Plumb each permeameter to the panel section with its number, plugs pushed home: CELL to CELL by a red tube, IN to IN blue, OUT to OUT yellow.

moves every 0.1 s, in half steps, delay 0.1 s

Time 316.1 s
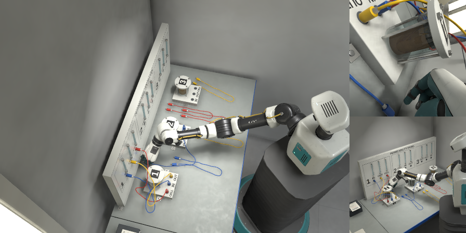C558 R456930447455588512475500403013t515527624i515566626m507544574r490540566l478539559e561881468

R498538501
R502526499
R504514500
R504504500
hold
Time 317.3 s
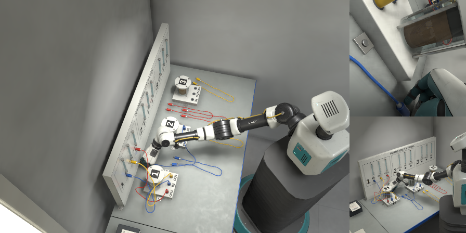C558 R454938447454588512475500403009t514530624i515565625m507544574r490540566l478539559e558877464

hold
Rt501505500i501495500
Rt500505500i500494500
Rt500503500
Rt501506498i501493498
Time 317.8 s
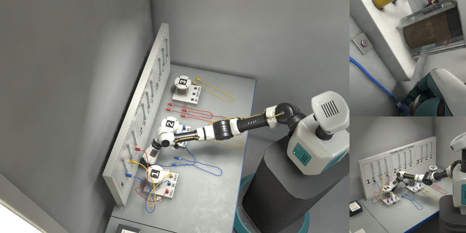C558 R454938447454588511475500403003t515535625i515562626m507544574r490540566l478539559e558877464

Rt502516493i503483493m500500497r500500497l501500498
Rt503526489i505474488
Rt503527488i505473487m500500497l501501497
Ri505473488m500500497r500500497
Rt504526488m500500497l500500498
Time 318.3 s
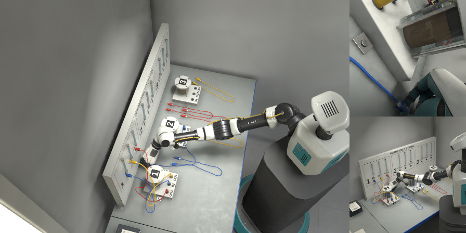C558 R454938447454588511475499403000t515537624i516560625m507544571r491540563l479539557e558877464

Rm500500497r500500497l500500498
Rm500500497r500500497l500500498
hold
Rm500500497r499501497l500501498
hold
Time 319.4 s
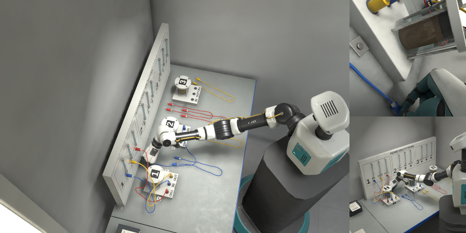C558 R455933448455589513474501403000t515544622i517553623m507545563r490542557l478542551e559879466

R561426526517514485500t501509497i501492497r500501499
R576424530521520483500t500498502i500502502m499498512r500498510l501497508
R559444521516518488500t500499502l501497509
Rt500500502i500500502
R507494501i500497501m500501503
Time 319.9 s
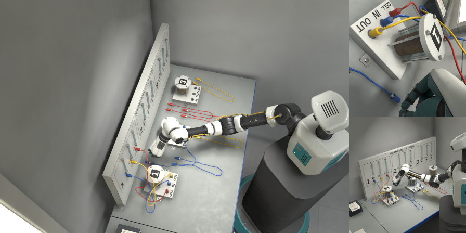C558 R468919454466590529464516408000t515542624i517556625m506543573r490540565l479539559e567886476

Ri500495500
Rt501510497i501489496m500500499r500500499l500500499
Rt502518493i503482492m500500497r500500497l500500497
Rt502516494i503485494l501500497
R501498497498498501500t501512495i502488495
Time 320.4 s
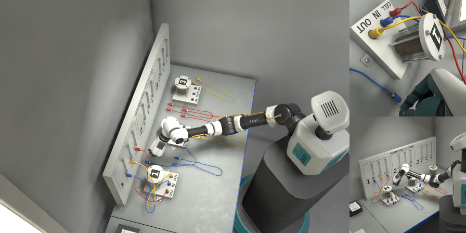C558 R468919454467590529464516408000t514543625i516552625m506543573r490540564l479539558e567886476

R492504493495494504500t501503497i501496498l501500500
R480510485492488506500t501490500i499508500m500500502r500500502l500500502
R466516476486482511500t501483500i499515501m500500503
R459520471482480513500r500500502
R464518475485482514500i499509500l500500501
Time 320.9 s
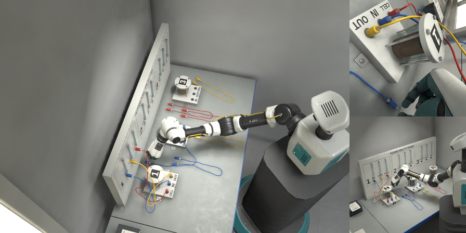C558 R463922450461590520471508405006t515532624i516562626m506543574r490540565l479539559e565885474

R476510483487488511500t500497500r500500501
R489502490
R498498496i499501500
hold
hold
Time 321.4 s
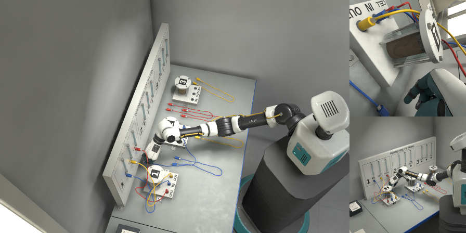C558 R458924447454588510478500402014t515526624i515568626m506544575r490540566l479539559e562882471

Rt500501500
hold
R504496500
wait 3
R500506500
R496520500501500502500
R491540500
R487550502
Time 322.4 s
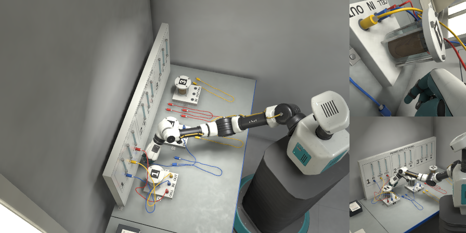C558 R458926447454588510478500402014t515527624i515568626m506544575r490540566l479539559e562882471

R492548502
R498538501
R502526499
R502514499
R504504500
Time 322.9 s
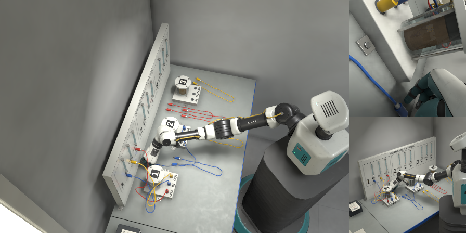C558 R455937447454588510478500402014t515527624i515568626m506544575r490540566l479539559e559878466

R504500500500502500500
R504500500
Ri500499500
hold
Rt500504500i500495500
hold
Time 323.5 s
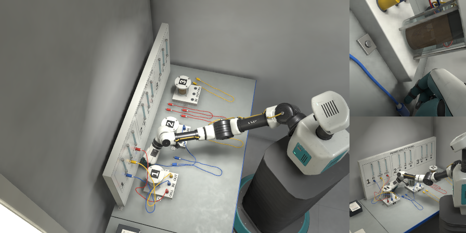C558 R455938447454588511477500403013t515527624i515568626m506544575r490540566l479539559e558878465

Ri501494500
Rt500504500i501493499
Ri501492499
Rt500504500i501492499
Rt500504500i501493500
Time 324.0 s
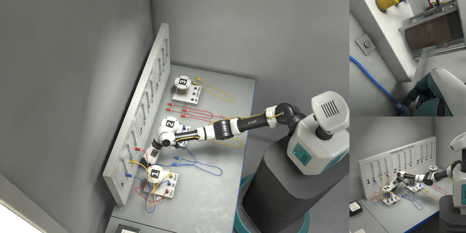C558 R455938447454588510477499403005t515533624i515562626m506543575r490540566l479539559e558878465

Rt501500500i500497499
Rt501510497i502488496m500500498r500500499l500500499
Rt502520492i504478490m500500497r500500497l500500497
Rt503527488i505472487l501500497
Rm500500497r500500497
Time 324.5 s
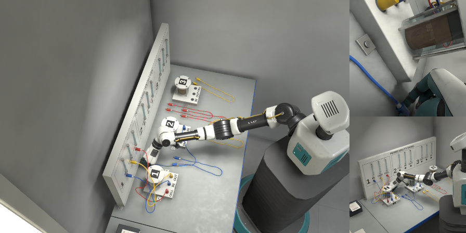C558 R455938447454588510477499403001t515535624i516559626m506544573r490540565l479539558e558878465

Rt503526489m500500497r500500497l501501497
Ri505472487m500500497
Rm500500497r500500497
Rm500500497r500500497l500500498
hold
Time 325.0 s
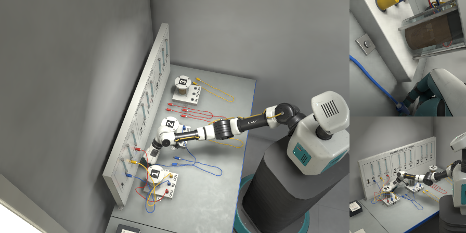C558 R455938447454588510477499403001t514536624i516559625m506544569r490540561l479540554e558878465

Rt504526489m500500497r500501498l500500498
hold
R505498502
R505490502m500501498r500501499l500501499
R508480503
R511458504504502498500t504523491i505476489m500501498r499501499
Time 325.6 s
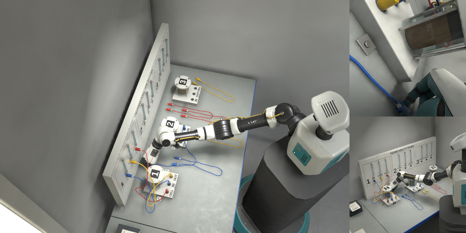C558 R455938447454588511477500403001t515536624i516558625m506544565r490541558l479540552e558878465

R520440508509504496500t503515495i503484494r499501499l500501499
R535422517518508491500t502511496i502487495
R554416525524514486500r500501499
R572408530528524484500t501513496i502486495r500501499
R581408530524532486500t502517494i503484494
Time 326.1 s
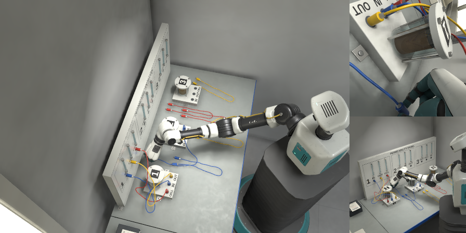C558 R461925451459589521473511404002t515534624i516558625m506545563r490542556l478542551e563884471

R586414521514540493500t502520493i503481493
R583422511503544501500t503523491i504478491
R582434500492546511500t503525490i505476489
R584444491485546519500t503527488i505473487
R594460479482542522500
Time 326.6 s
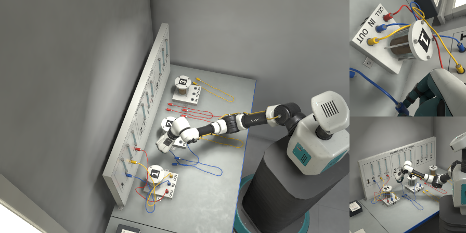C558 R480906456472587540445519419002t515535624i516558626m506545563r490543556l478542550e573890482

R604474472483534524500
R619496470491518518500
R626518471500500509500
R624540476513478496500
R616556478522462485500
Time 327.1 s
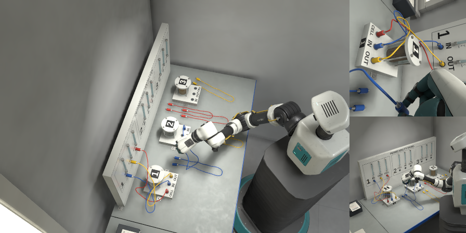C558 R505902450466586537427501431001t515535624i517558626m506545563r490543556l478542550e592900490

R609566477524450480500
R603572470517446481500
R601576460504446485500
R594576450491452491500
R577570448477460498500
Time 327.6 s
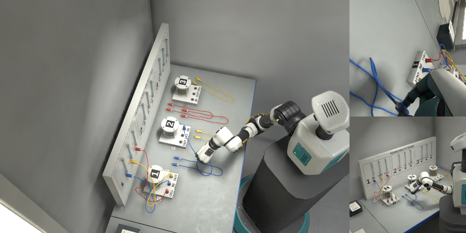C558 R531917444462586535458518411001t515535624i517558626m506545563r490543556l478542550e613907490

R552560451470472503500
R509544469475482503500
R470532488484490503500
R435520507
R421514516t503519493i503480492
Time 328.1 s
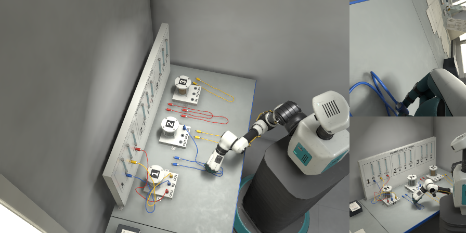C558 R539931434456589511479502402001t515535624i517558626m506545563r490543556l478542550e625905497

R416510518t502511496i501488495
R419510517
R434512514t503512496i499487495
R448512512i501487496
R464514508500500500500
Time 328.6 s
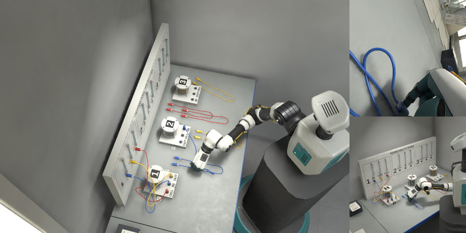C558 R520935438456589510480501402002t516535624i516559625m506545563r490543556l478542550e609900502

R473512504
R484510503
R489506501t500512496
Rt500514496i503484494
R498504501t500517494i503481492
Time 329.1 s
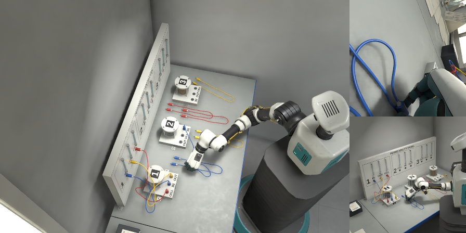C558 R514937440456589510480500402002t517535624i516559626m506545563r490543556l478542550e605900500

Rt500515495i503482493
Rt500517494i503481492
Rt501520493i504478491
Rt501518493i504481492m500500501r500500501l500500501
R502500499t500507497i502492496m500500502r500499504
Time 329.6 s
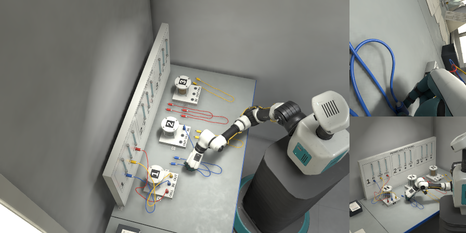C558 R514938440456589510480501402002t516535624i516559626m506545563r490543556l478542550e605900500

Rt499495500i499505499m500499507r500498508l501498505
Rt499491501i498509500m500497509r500499505l501497508
Rt499491501i497510501m500499505
Ri498509501m500500502r500500502
Rt500498500i498508501m500500502
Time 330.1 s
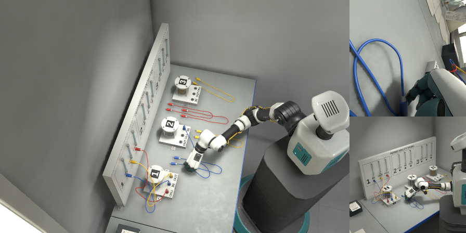C558 R514938440456589510480501402011t515528624i516564625m507543571r490541562l479539558e605900500

Rm500500502r500500502
R501492497m500500502r500500502
R504478498m500501502
R505456497i500499500
R507436497i500497500r500499501
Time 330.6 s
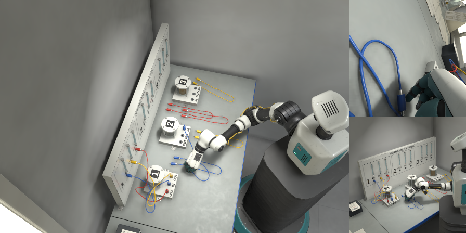C558 R514937440456589510480501402017t515526624i514572626m507543573r490541565l479539559e605900501

R509430496i501496500
R507440497
R505462497
hold
hold
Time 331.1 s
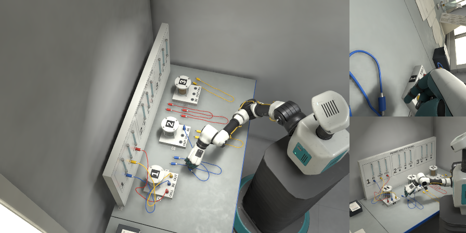C558 R515924440456589510480501402015t515526624i515568626m507544574r490540566l479539559e601894507

R501496497
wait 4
R499498498
hold
hold
hold
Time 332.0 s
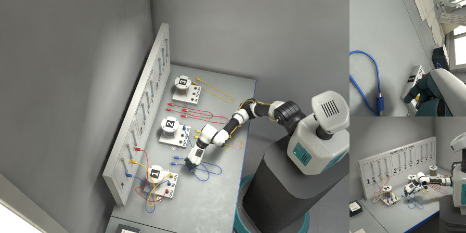C558 R515924440456589510480501402015t515526624i515568626m507544574r490540566l479539559e600893507

R501482497502506504500i500497499
R501464497503510507500t501505499i501493498m500500499r500500499
R502440499508520512500t501500500i500498500m499500500r500501500
R501432506512528516500t501507499i501493499m500500499r500500499
R499438521515536522500t501514496i501487496m500500497r500500497l501501498
R493456537517540525500t499499500i499502500m500500501r500500501l500500501
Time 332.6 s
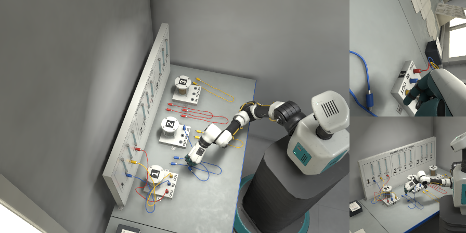C558 R515915441452585519468503405011t516528624i516564625m506544574r490540566l479539559e601897503

R488478554517544527500r500500501l500500501
R485492565517548527500m500500502
R486502562517546525500t500496501
R487504551516546523500
R491504533515542522500
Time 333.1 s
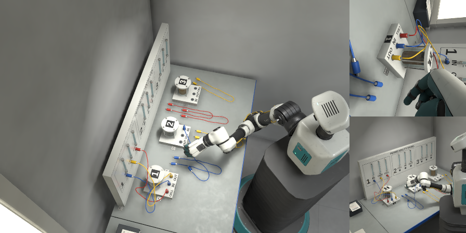C558 R512909454447571547437504423012t515528624i515565625m506544574r490540566l479539560e609905492

R494506516514538520500
R497504504511528514500
R499504498509518509500
R501500497505508506500
hold
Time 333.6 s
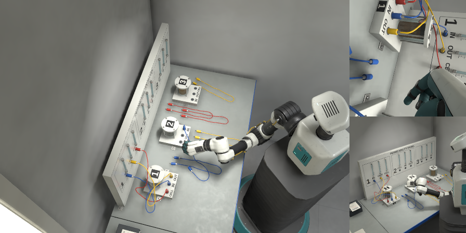C558 R510910459454559567418500443013t515527624i515565625m507544574r490540566l479539560e614912475

hold
R502498499500500500500
hold
B500504500
B499514500
